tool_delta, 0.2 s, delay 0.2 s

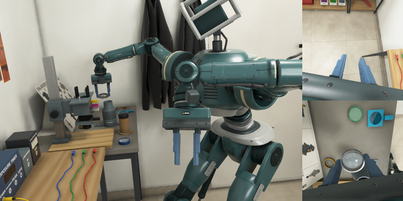R -306 403 1619, -2 100 7, 97 0 26, 54. L 59 324 614, -11 87 -49, -98 0 21, 32. Base. Camera 562, -2 27 96, 100 7 0

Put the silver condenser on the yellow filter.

R455463426503502466491 L500500500500500500500 B500500500
